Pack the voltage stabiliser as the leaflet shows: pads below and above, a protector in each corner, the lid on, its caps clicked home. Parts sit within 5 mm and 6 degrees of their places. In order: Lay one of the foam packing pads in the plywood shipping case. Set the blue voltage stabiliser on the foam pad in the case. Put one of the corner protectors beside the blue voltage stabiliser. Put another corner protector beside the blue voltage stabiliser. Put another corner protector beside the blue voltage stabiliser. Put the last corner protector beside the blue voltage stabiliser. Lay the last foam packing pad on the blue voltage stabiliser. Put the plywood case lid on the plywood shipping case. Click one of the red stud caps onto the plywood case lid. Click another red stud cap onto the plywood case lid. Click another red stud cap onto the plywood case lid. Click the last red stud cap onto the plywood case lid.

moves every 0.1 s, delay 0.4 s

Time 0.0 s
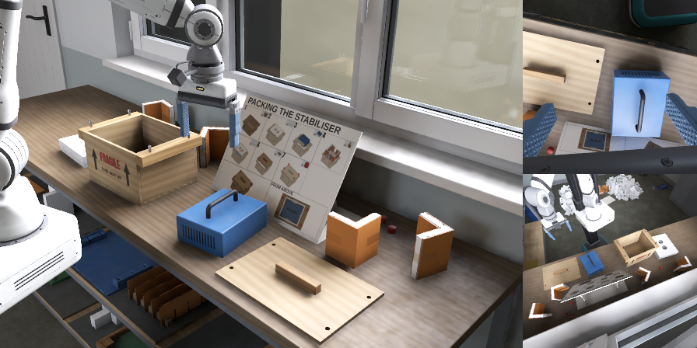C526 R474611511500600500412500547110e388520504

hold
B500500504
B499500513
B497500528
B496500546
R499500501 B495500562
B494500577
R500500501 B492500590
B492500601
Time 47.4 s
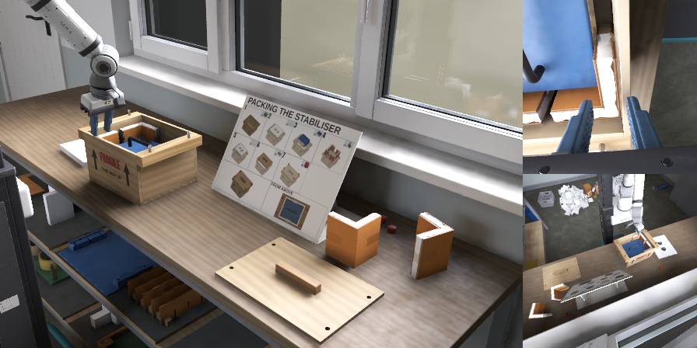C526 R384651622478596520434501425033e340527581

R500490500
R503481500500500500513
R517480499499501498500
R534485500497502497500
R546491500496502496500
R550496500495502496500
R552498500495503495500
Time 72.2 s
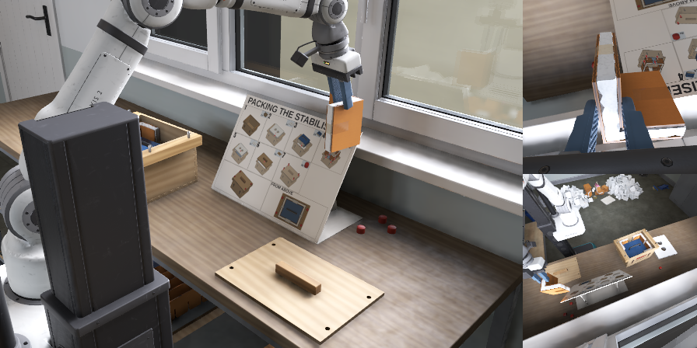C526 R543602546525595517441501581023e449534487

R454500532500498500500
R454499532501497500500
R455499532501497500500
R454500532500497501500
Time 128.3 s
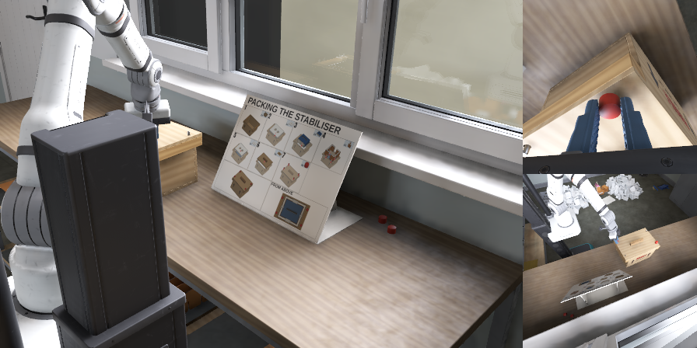C526 R426648591492595529404500472021e420534503

R500502500
R500498499
hold
R500497499
hold
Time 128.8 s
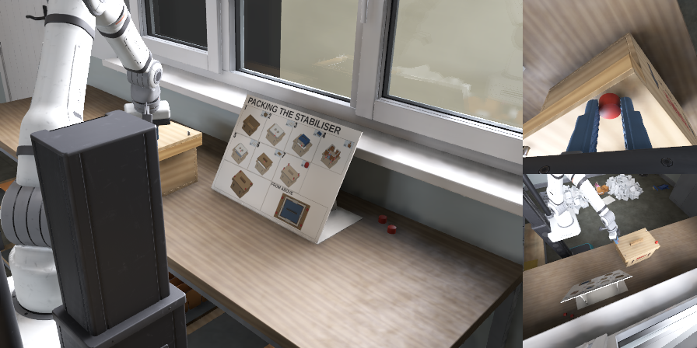C526 R426648591492595529404500472021e420534503

hold
R500497499500500500517
hold
hold
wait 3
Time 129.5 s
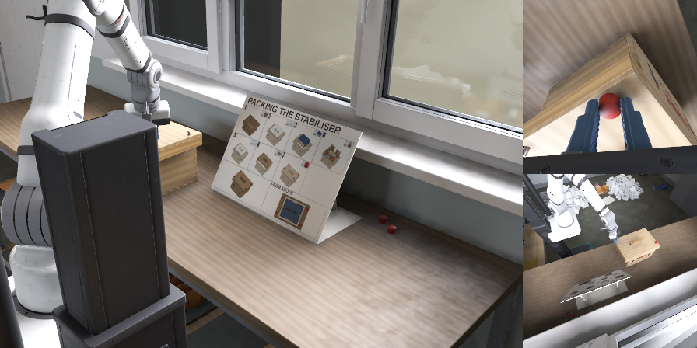C526 R426648591492596529404501472021e420534503

hold
hold
R501490500
R503479499500500500504
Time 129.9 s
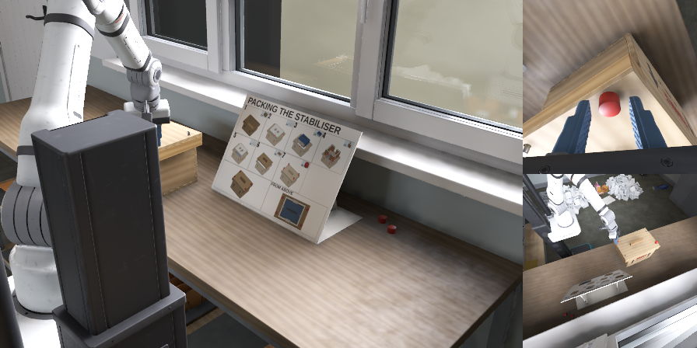C526 R426647591492596529404501472038e420534502

R517473495500502500500
R532474492500504500500
R544477489500505500500
R549480487500505500500
R551482487500506500500
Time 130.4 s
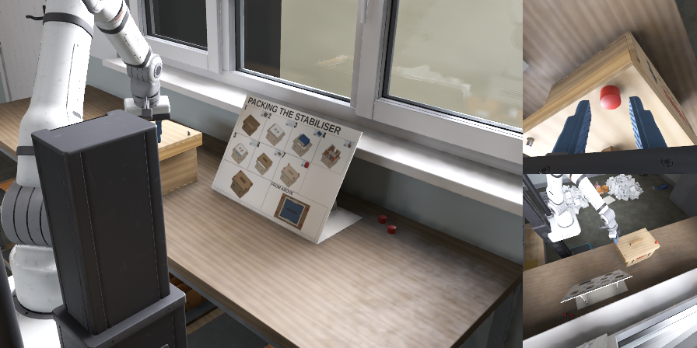C526 R427642590492596529404501472042e420532498

R551484487500506500500
R550485487500506500500
R551486487500506500500
R552488487500506499500
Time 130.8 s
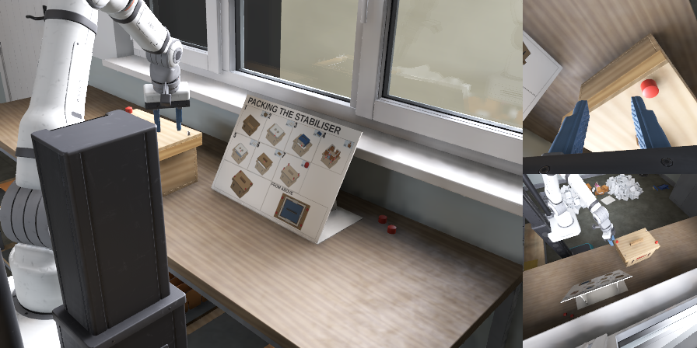C526 R446632586494595529402500479042e426529492

R552491486499506499500
R552493486499505500500
R553495486500505500500
R553497486500506500500
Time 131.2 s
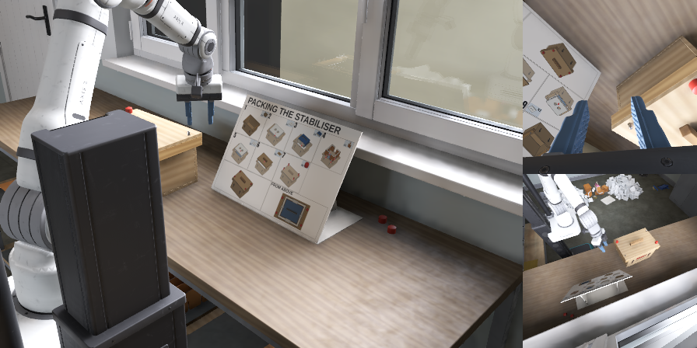C526 R468626580496595530401500488042e433529489

R553498486500506499500
R553500487500506499500
R553500486500506500500
R553500486500506500500
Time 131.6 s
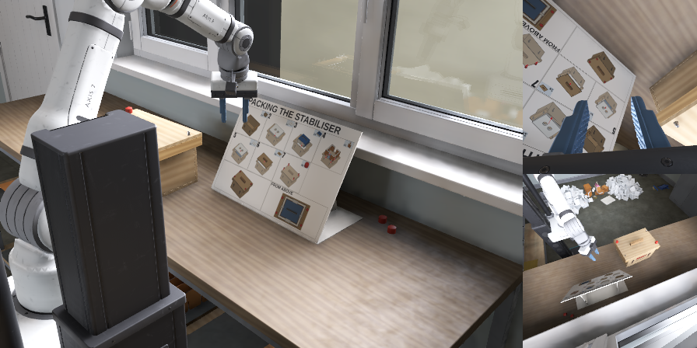C526 R490623575499595530400500496042e442532489

R553500486500506499500
R553500487500506499500
R553500486500506500500
R553500486500505500500
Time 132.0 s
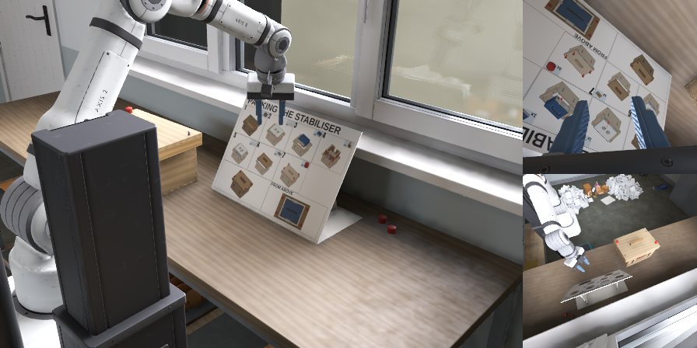C526 R513623569501596530400500505042e453537489

R553500486500505499500
R553500487500506499500
R553501486500506499500
R553502486500506500500
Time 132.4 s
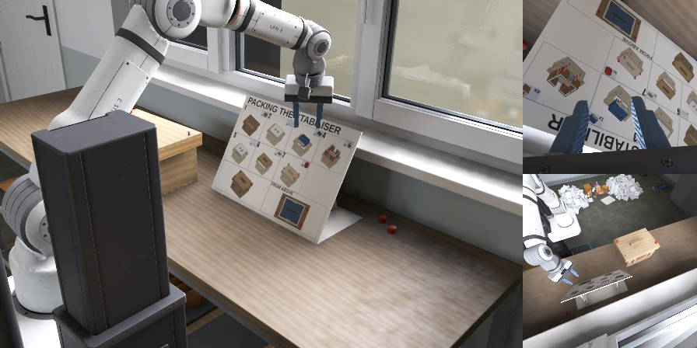C526 R536623564504596529401500513042e466545490

R553503486500506500500
R551511487500507499500
R547521488500507499500
R538533491500507500500
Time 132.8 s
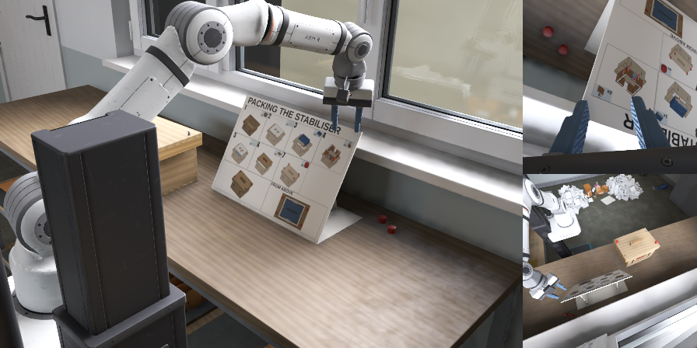C526 R559623558506596529402500521042e480558491

R528544494500508500500
R516550496500507499500
R507552498500506499500
R502553500500506499500
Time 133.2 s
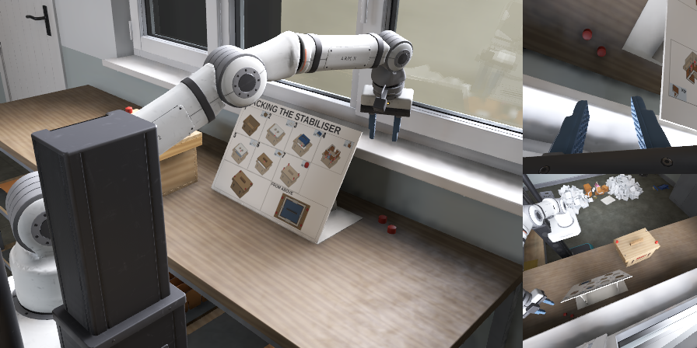C526 R579629553509596528405500531042e494582492

R501555501500506500500
R500552501500505500500
R500547500501505499500
R500537500500504499500
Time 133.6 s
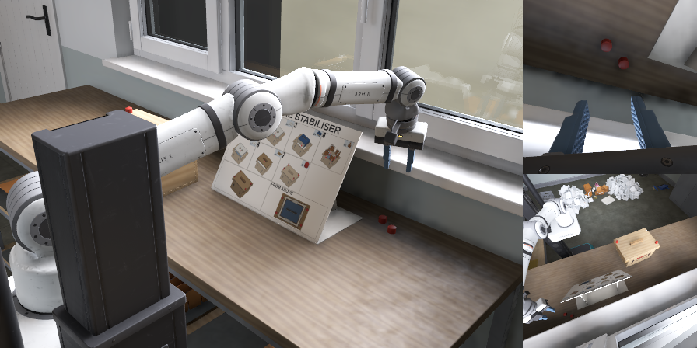C526 R586650551512596526408500540042e497589493

R500525500500503500500
R500513500
hold
hold
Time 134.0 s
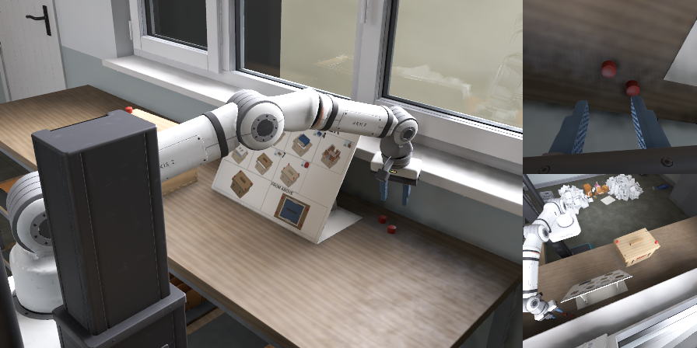C526 R586672551514595526412500547042e498595494

hold
R503508505
R505517509
R505525509
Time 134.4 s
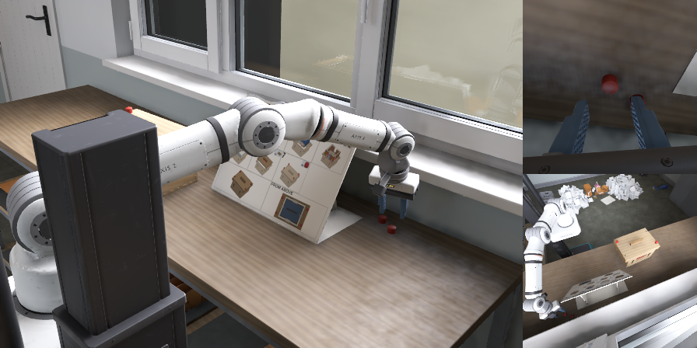C526 R586677551515596526413500548042e498597494

R503523505
R501521502
R501518501
R500512500
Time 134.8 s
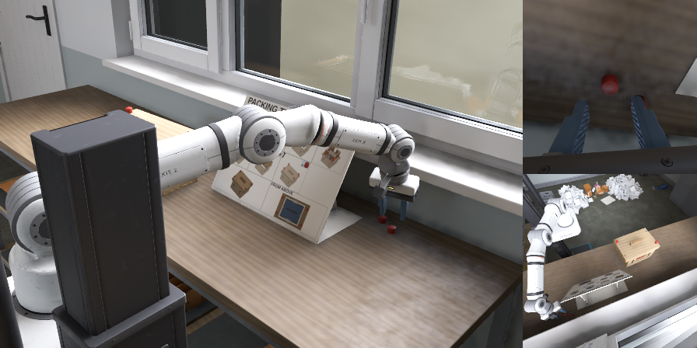C526 R587681554514596525413500548042e499607496

hold
R500499500
R500499500500500500460
R500500500500500500460
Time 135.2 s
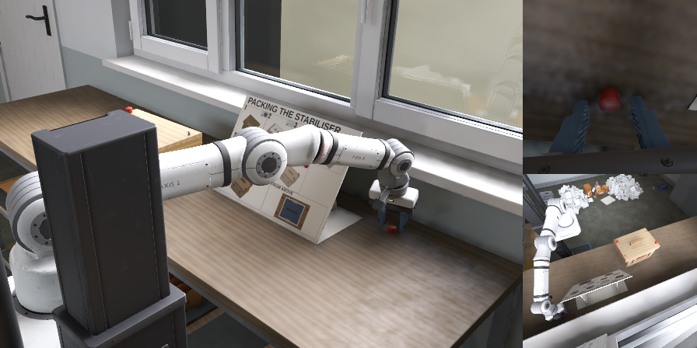C526 R588690555514596525413500548042e500615496

R500500500500500500461
hold
hold
hold
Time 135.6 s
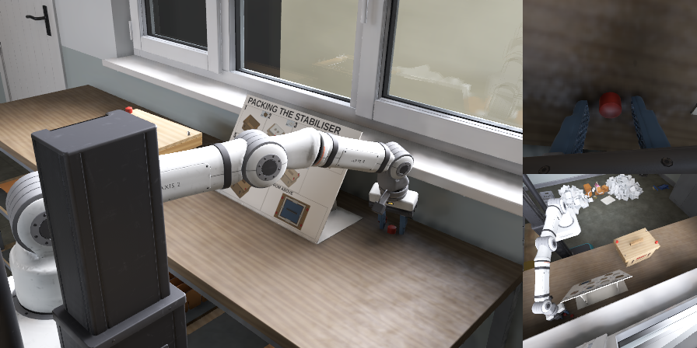C526 R588690555515596526413500548035e500615496

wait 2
R499489500
R497477499
R490464495
R480459491
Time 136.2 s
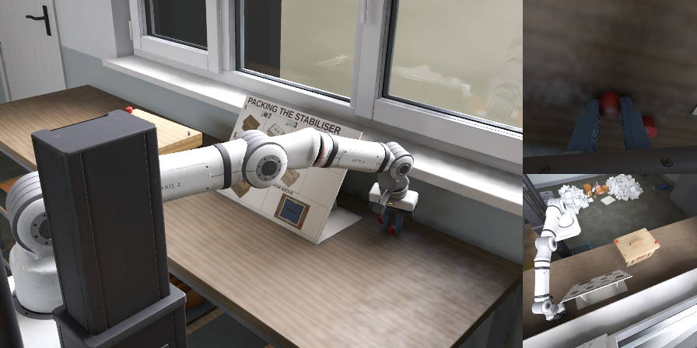C526 R588690555515596526413500548021e500615496

R474454488
R472454487
R472454487
R472454487
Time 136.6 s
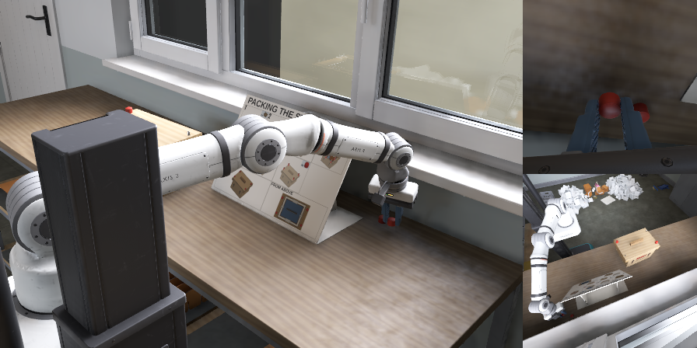C526 R585680553515595526413500549021e497594495

R471454487
R471456488
R468458493
R464461498
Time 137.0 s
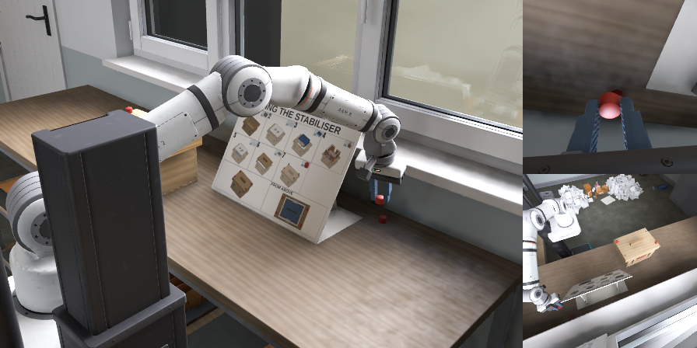C526 R574660548515595526413501549021e488568490

R458467507
R455475515
R454485523
R455494528
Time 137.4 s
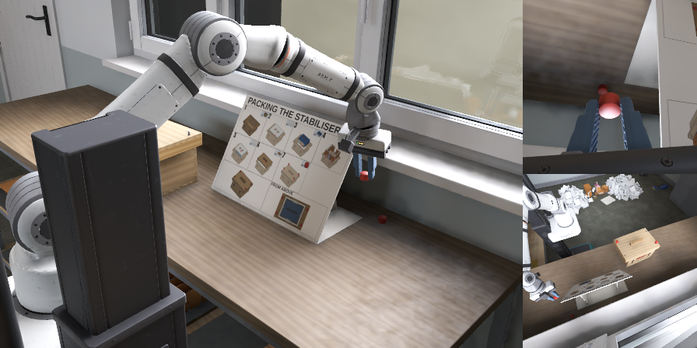C526 R560642543515595526413501549021e475550485

R456500531
R456502533
R456503534
R457503533
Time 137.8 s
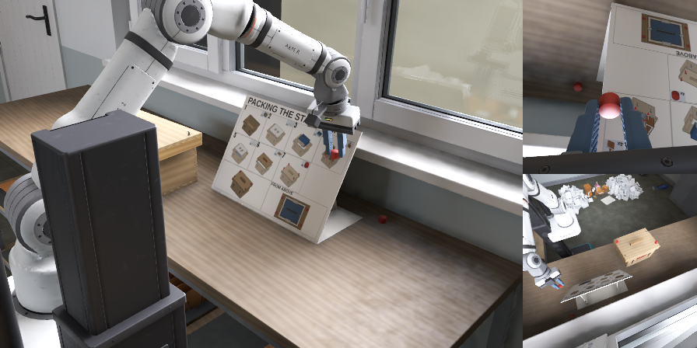C526 R541633550515595526413501549021e462540486

R457503533
R457502533
R456502533
R456503533
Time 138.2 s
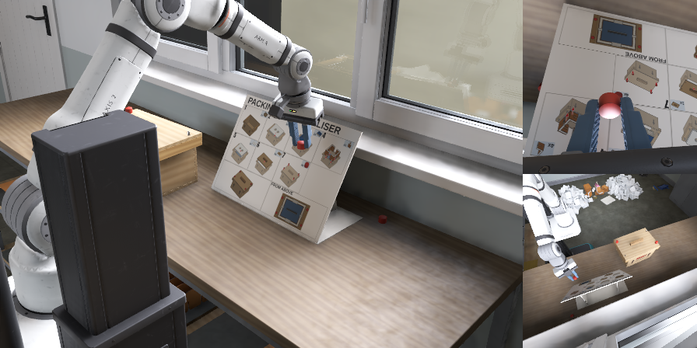C526 R522634564515596526413501549021e453537491

R457503534
R457503534
R457503533
R456503532
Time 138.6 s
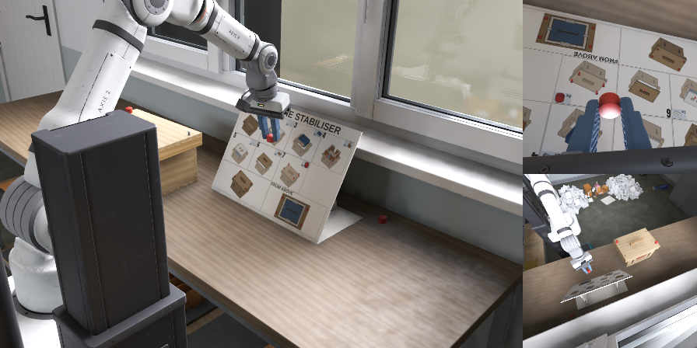C526 R504635577515596526413501549021e445537496

R457503533
R457503534
R457503533
R457503532500500500500
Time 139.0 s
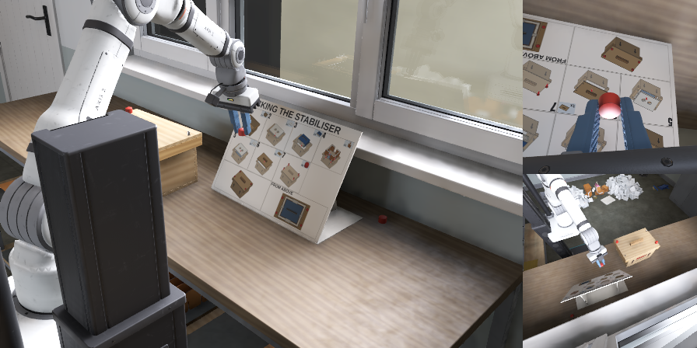C526 R485636591515596526413500549021e438539503

R458503531
R461503530
R470502523
R480501516
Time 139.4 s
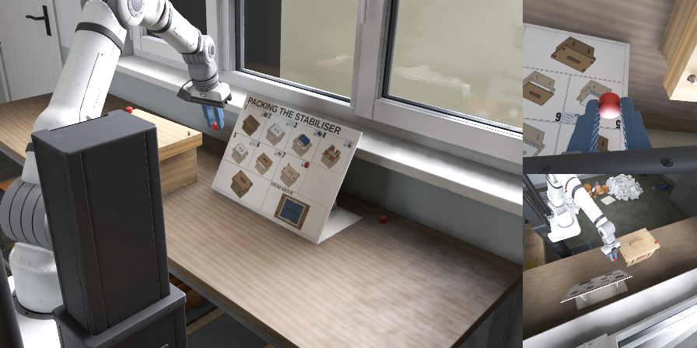C526 R466638605515596526413501549021e431543512

R490500508
hold
hold
hold
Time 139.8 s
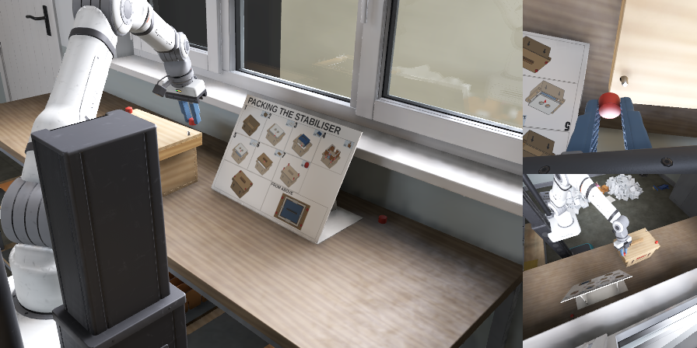C526 R451639616515596525413501549021e425547518

hold
R500507500
R500513500
R500514500
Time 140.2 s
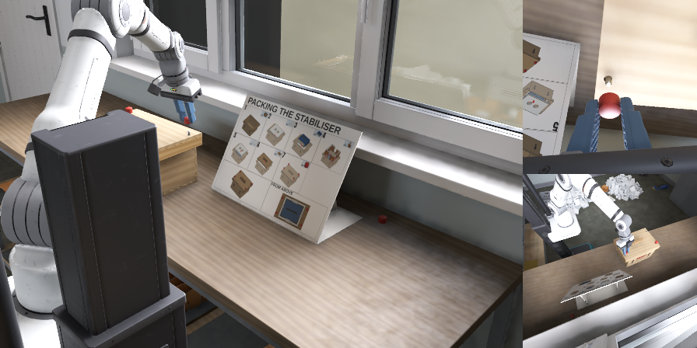C526 R450639617515595526413500549021e425548518

R500511499
R500509499
R500509500
R500508500
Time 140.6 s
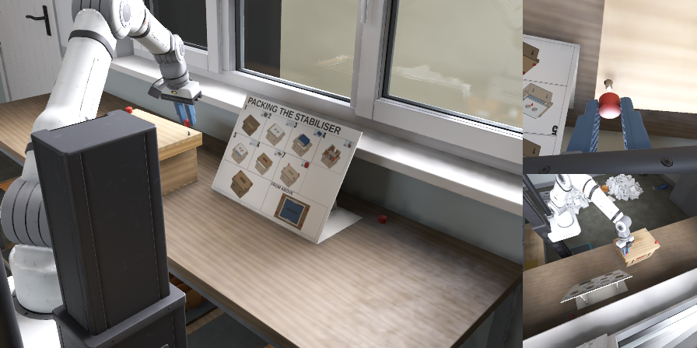C526 R450642618515596526413500549021e425549519

R500508500
R501508500
R501508501
R501508501
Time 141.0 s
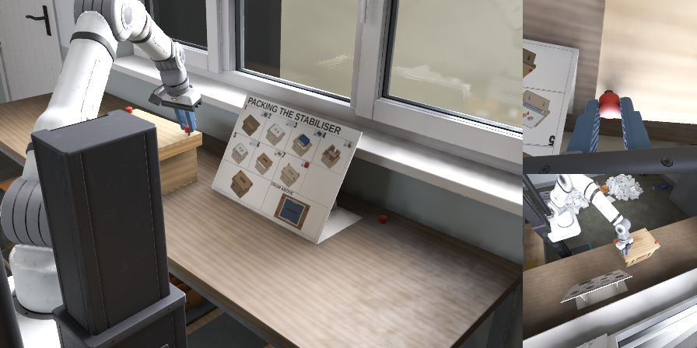C526 R450646617515596526413500549021e426550521

R501508501
hold
hold
R501503501
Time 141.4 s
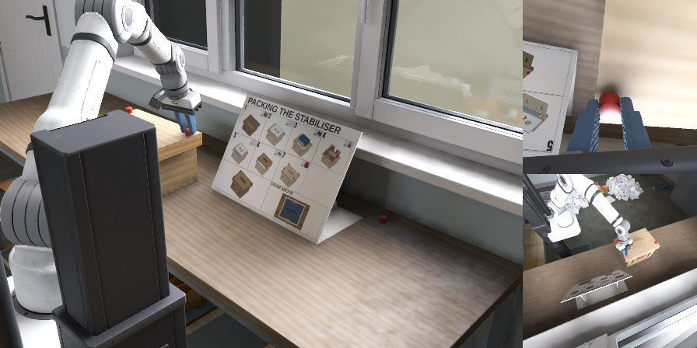C526 R450648617515595526413500548021e426551521

R500499500
R500498500
hold
hold
R500498500500500500517
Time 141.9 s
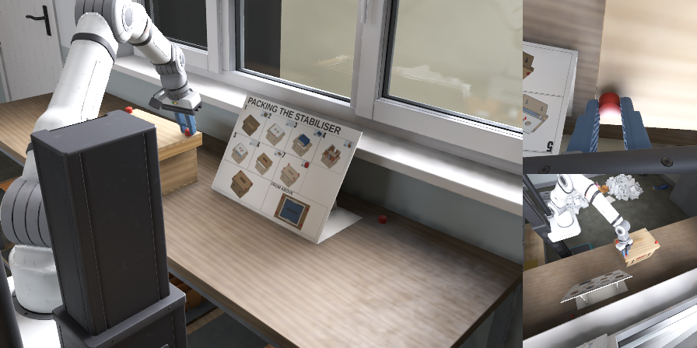C526 R450648617515595526413500548021e426550521

hold
hold
hold
hold
hold
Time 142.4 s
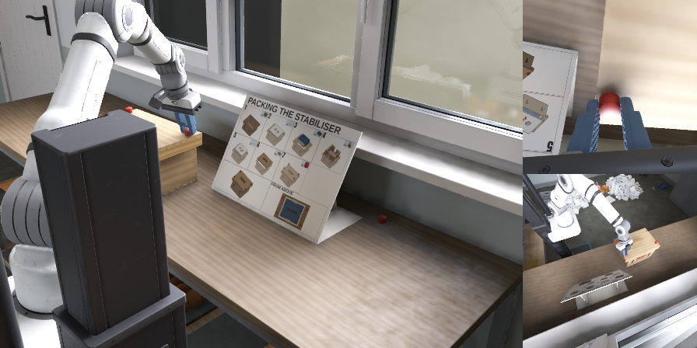C526 R450648617515595526412500548026e426550521

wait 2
R500488500
R502477497500500500504
R511473484
R520476470501499499500
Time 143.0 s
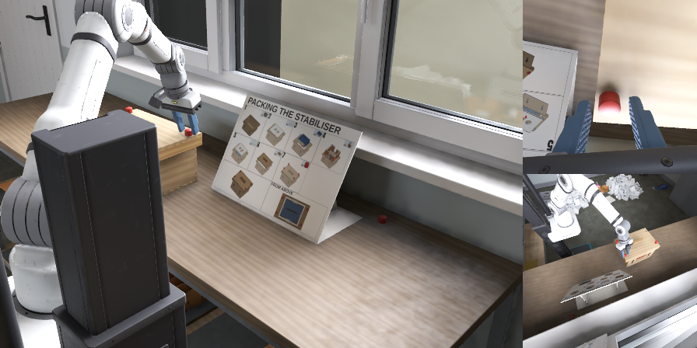C526 R450647617515595526413500548038e426550521

R527480461502498499500
R529483457502498499500
R530485456501498499500
R530486456501498499500
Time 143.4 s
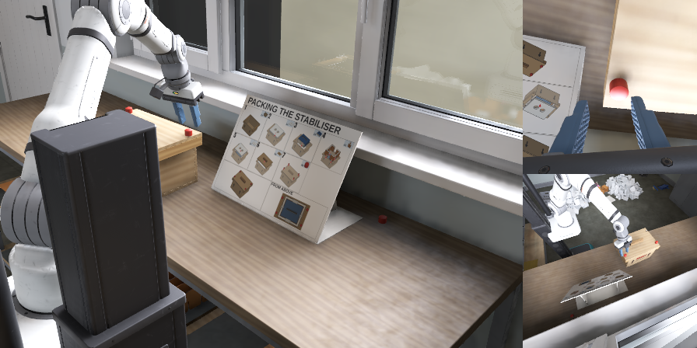C526 R454638611515595527412501548042e427543513

R531487457501498500500
R534488459501498499500
R538489462501498499500
R541491464501498499500
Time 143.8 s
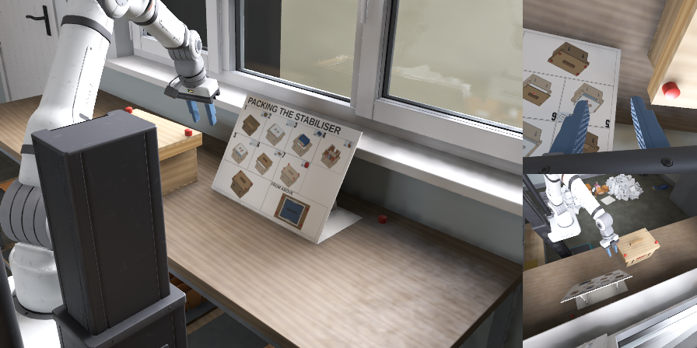C526 R467631593516594530411500545042e430533498

R544494467501498499500
R547496471502498499500
R549497475502498499500
R550499476501498499500
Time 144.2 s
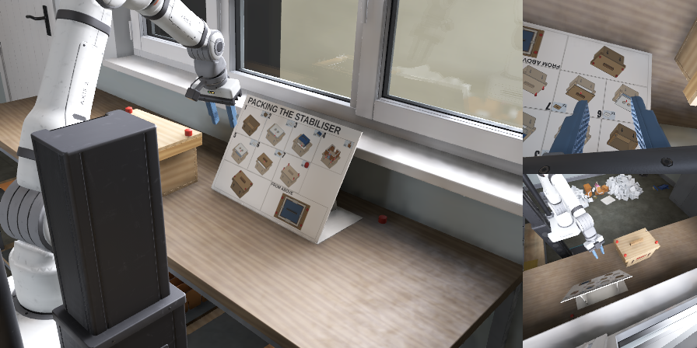C526 R483626576515593533409500542042e434528487

R550500477501498499500
R550500478502499499500
R551499478502499499500
R551500478501498499500
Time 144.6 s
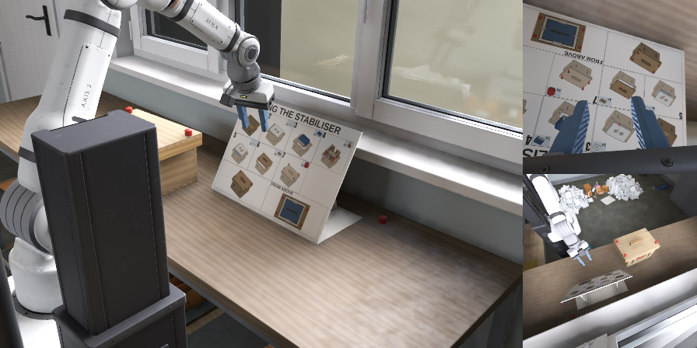C526 R504625565515592535408500539042e441528482

R551500478501498499500
R551500479502498499500
R551499478502498498500
R551500478502498498500
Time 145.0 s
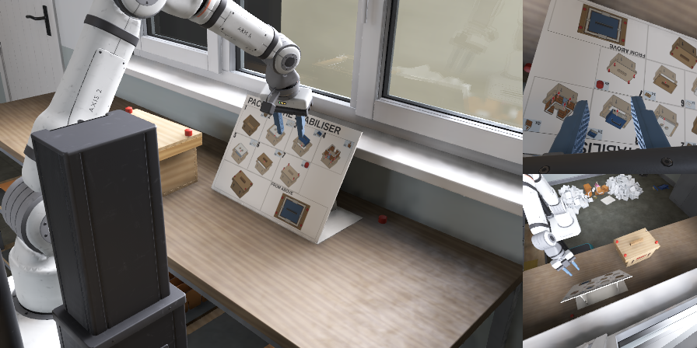C526 R525625556515591538407500536042e452532481

R550502479502498499500
R550506482502498499500
R549514488502498499500
R546524495502498499500
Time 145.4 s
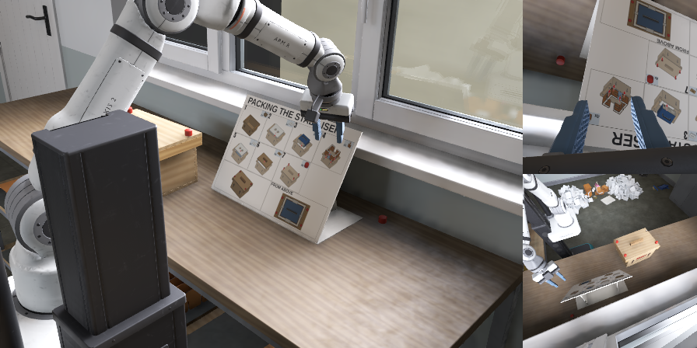C526 R547625547515590541406500533042e464539479

R538535505502498499500
R529543513502498499500
R519547520503498498500
R513548524
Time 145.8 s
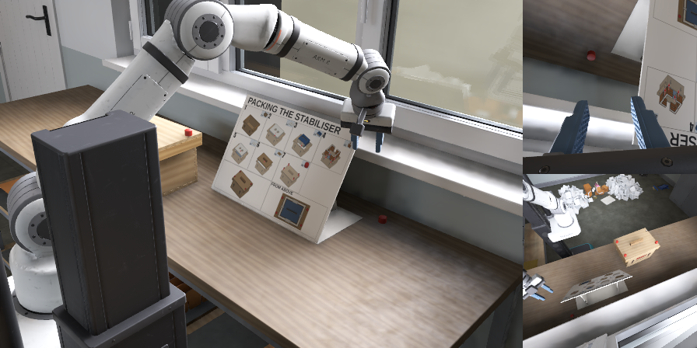C526 R568631542514589544405500530042e480551479

R510548525502498499500
R509549525502498499500
R509548524502498499500
R509543523502499499500
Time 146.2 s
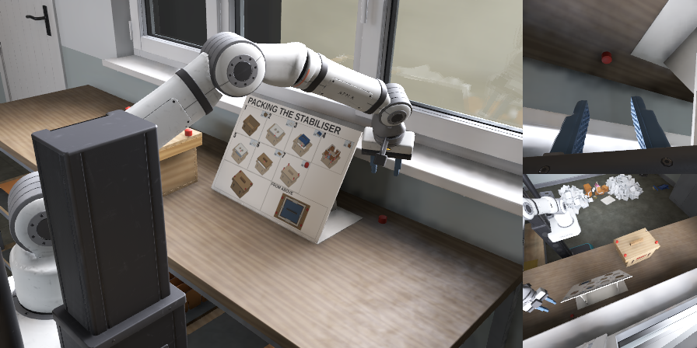C526 R578650549514587547404500527042e491568485

R507534518502499499500
R504523512
R502511507
hold
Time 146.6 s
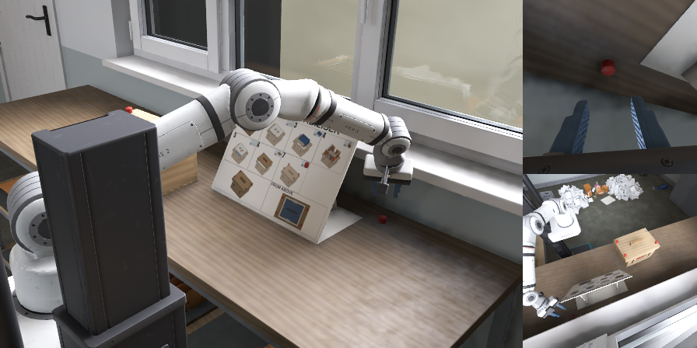C526 R582670559513586550403500524042e497587491

hold
hold
R501508507
R503516514
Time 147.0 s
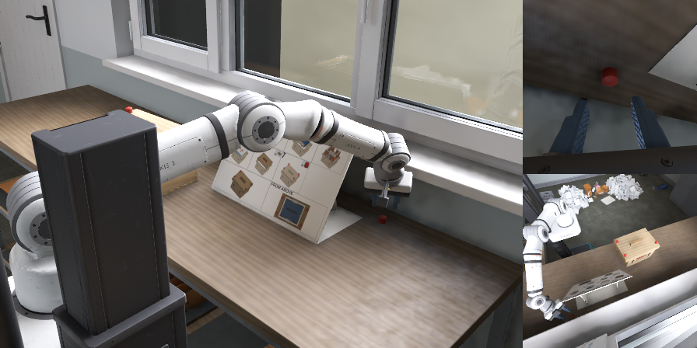C526 R583676563513585551403501524042e498594493

R503523514
R503523509
R502522504
R501519502
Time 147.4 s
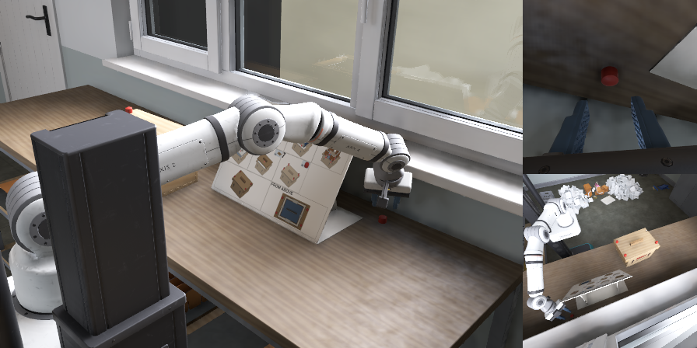C526 R584679566513585551403500524042e499600495

R500512501
hold
hold
R500499500500500500460
